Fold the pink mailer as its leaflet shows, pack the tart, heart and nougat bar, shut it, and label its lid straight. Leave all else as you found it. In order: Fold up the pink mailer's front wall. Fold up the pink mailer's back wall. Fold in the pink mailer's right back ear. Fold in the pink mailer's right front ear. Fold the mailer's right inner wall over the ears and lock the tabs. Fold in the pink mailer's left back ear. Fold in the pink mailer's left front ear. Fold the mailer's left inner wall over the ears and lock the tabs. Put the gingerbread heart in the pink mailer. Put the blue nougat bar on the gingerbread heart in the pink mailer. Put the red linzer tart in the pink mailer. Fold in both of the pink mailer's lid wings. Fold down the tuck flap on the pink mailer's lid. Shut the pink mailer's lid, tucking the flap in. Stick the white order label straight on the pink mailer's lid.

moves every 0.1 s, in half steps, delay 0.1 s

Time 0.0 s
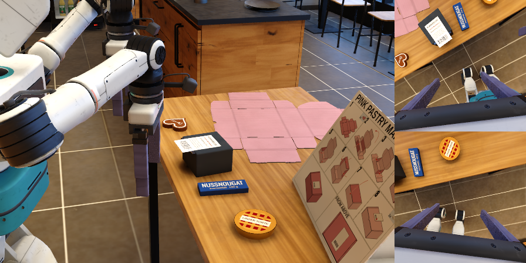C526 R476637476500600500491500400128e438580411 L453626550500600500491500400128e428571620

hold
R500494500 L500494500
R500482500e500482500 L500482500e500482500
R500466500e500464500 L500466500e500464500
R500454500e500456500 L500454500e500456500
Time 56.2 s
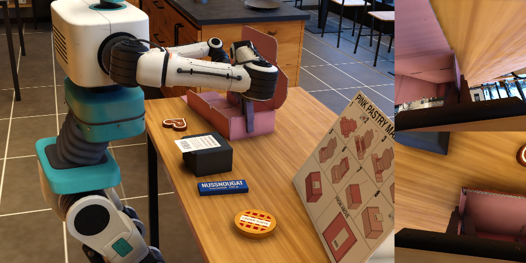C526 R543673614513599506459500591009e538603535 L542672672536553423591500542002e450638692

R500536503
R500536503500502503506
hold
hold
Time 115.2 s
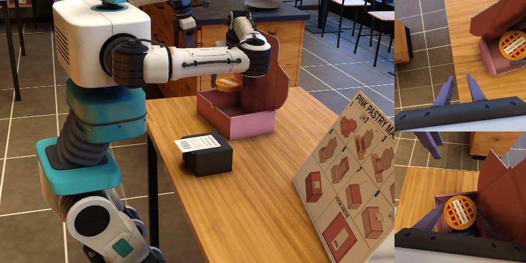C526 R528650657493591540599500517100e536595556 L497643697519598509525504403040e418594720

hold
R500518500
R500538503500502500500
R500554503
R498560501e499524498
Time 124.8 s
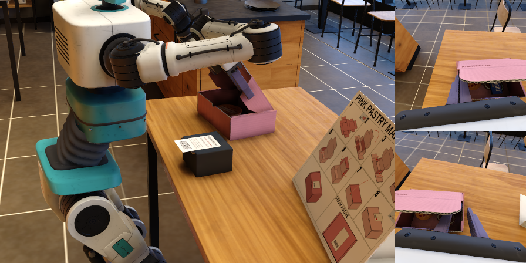C526 R541643617553581524535505406044e538580533 L518643667553581524547495412002e441592714

hold
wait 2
R495492497
R484474493
R476460486e492468496
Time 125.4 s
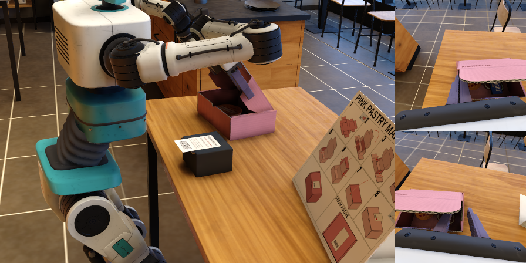C526 R540642616553581524535505406044e538579533 L518643667553581524547495412002e441592714

R475458479e491470492
R485462466e493480472
R504474448e493490441
R517484439504502505500
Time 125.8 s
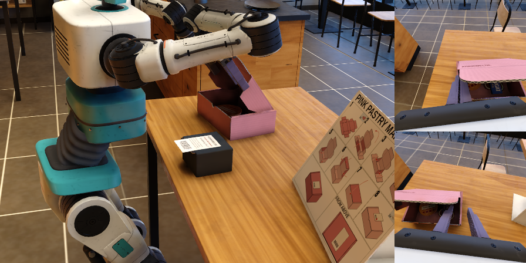C526 R536633611553581524535505406044e537574530 L518643667553581524547495412002e441592714

R520486445510502515500
R518486465517502530500
R513484487525506547500
R510480502534508557500
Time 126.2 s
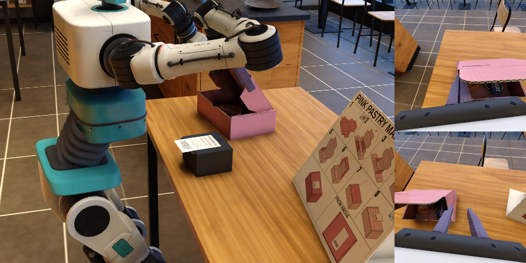C526 R539630600543585530533517407044e533577508 L518643667553581524547495412002e441592714

R509480508538506562500
R509480508541506562500
R506478511541508562500
R502480512539508564500
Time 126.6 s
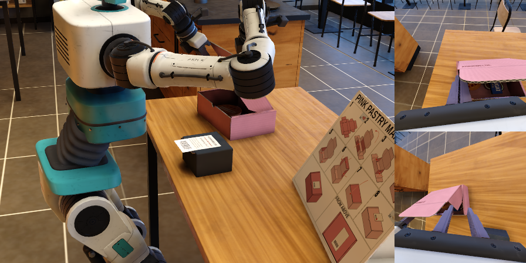C526 R542625601505584553511553416044e528587493 L518643667553581524547495412002e441592714

R497482515539508564500e489536478
R492482519538506562500e490534485
R485482523538506562500
R483486527537506561500
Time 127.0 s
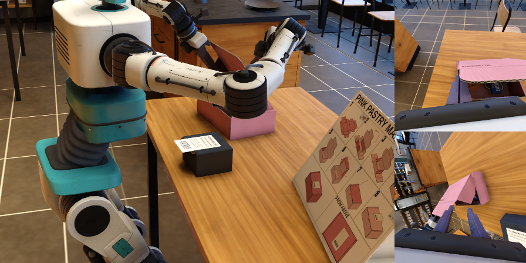C526 R541621604473559576475572435044e525595488 L518643667553581524548495412002e441592714

R481488531534506555500
R479492538531506547500e497566513
R479496543526506541500e497572518
R480500545521504535500e496570524
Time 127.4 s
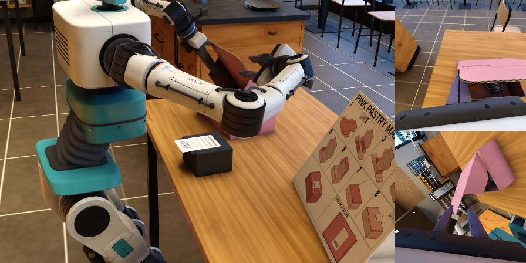C526 R537618612459519589439567458044e524611490 L518643667553581524548495412002e441592714

R482500538518502529500e495564525
R487500526512502521500e493548516
R495500512505502509500e495522507
Re498504501
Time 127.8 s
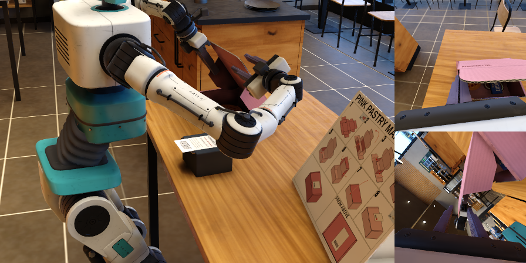C526 R534618619459501591427559466044e523621494 L518643667553581524548495412002e441592714

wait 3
R500500500500500500460
R500500500500500500460
R500500500500500500460
hold
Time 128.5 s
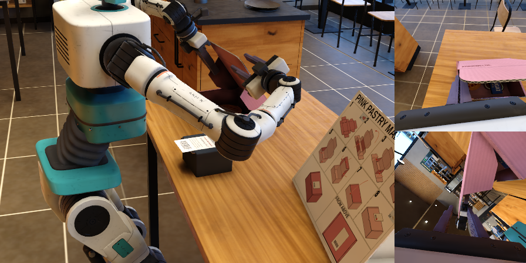C526 R533618620459500591426559467044e523621494 L518643667553581524548495412002e441592714

R500500500500500500471
hold
hold
hold
hold
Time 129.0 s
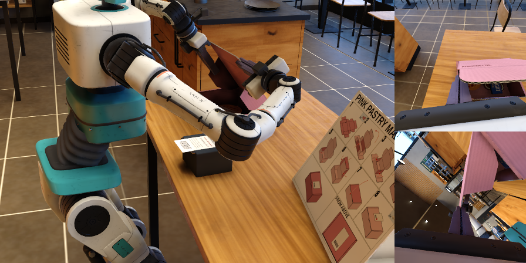C526 R534618620459500591426559467002e523621494 L518643667553581524548495412002e441592714

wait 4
L500500500500500500540
L500500500500500500540
L500500500500500500540
L500500500500500500540
L502500499500500500526
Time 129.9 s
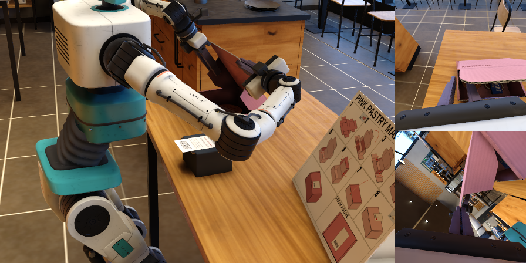C526 R534618620459500591426559467002e523621494 L518643667553581524547495412038e441592714

hold
L500500500
hold
hold
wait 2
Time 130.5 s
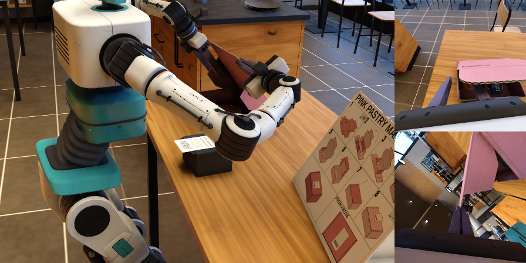C526 R534618620459500591426559467002e523621494 L518643667553581524547495412053e441592714

hold
L500498500
L489484496
L477466491
L468456493e488470502
L464456501
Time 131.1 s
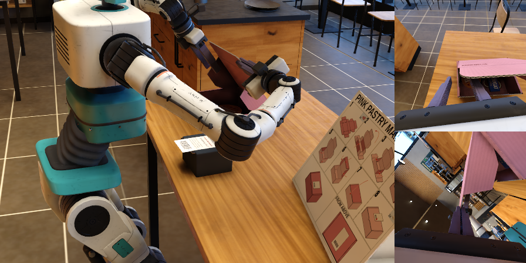C526 R534618620459500591426559467002e523621494 L514638666553581524547495412053e441590714

L461464524
R500502500502498499500 L458474550
R494506499507498486500 L464474550502508506500
R490510498513498471500e485530504 L472466536506518511500
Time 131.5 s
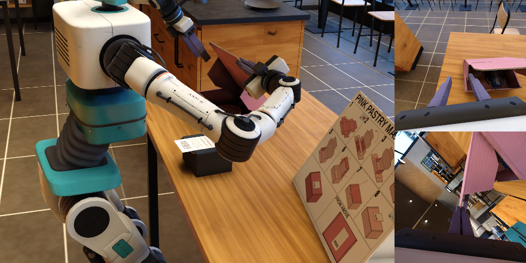C526 R533618620459500591428561467002e523622494 L505630673553581524547495412053e430587718

R486516496519498456500e474554509 L485456513510530518500
R485522494525500446500e471558508 L494448492513540525500
R485526494527500439500 L499444483514546530500
R488526495529500438500 L501444479516548529500
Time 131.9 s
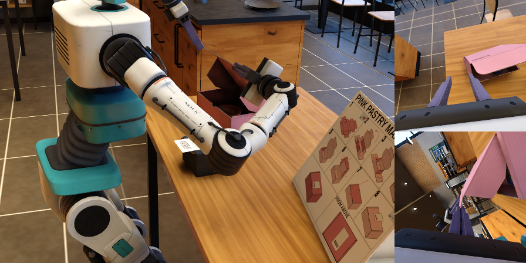C526 R530622618459500591453586479002e518631494 L502619674545587518522508403053e424582718

R491528495527500439500 L507456474514548527500
R492530496526500437500 L513470466513548525500
R493530498526500437500 L526490453510550525500
R494532499527500439500 L537510441508552522500
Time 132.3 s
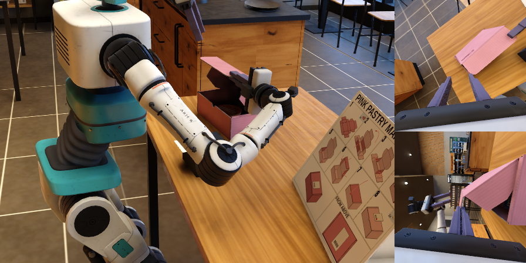C526 R528628617459500591497600499002e513638495 L504611668532594512482518403053e436575714

R497532500527500439500 L545528432506554521500e576496461
R497532500526500437500 L551538427505554519500e579502454
R500532500525500439500e485522513 L555542422504554517500e581510447
R501532502526500440500e486520514 L555544422503554516500e578514441
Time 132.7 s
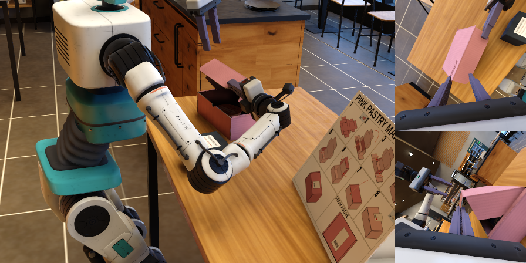C526 R527635617459500591542589519002e508645498 L515617652519598505441516421053e453574704

R503526503521500449500 L554542424503552516500
R501518502515500465500 L553542429503550516500
R500510500508500478500 L541538443502540512500
L528534459501528507500
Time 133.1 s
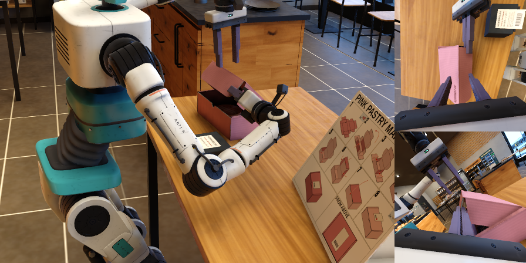C526 R528640617459499591567567531002e505649501 L527627635507600502414507450053e471577689

L516534479501516504500
R500500500 L509536492
L504536499
L501534502499500498500
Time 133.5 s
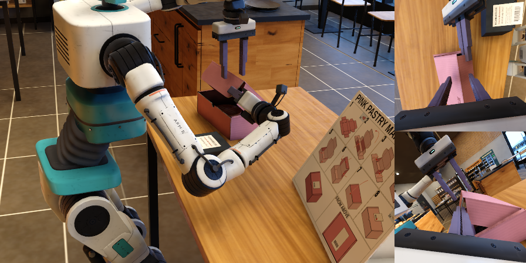C526 R528640617459500591568566531002e505650501 L530636631503600502409504459053e477582683

L501520502
L500508500
hold
hold
R499498498499500498510
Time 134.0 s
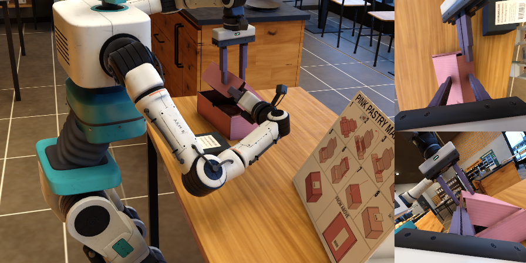C526 R528640617459500591568566531002e505650501 L530638631504600502409504459053e476584684

hold
R497498500500498497500 L500500500500500500497
R496496498 L500500500500500500496
L500500500500500500509
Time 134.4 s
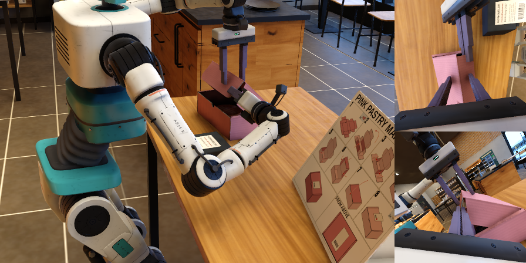C526 R528640617459499591568566531006e505650501 L530638631504600502409504459054e476584684

R502500496
R509500480
R518500462
R527502454497500500500
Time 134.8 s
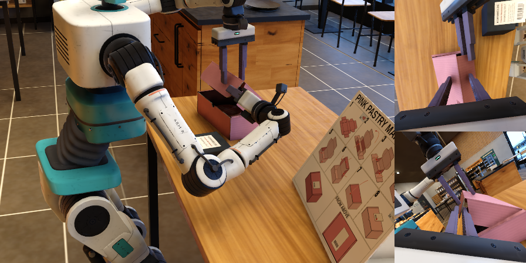C526 R528639615458500591569565531012e505649499 L530638631504600502409504459053e476584684

R532504461492500496500
R544504482482498491500
R558510504472496484500
R574512517459494479500
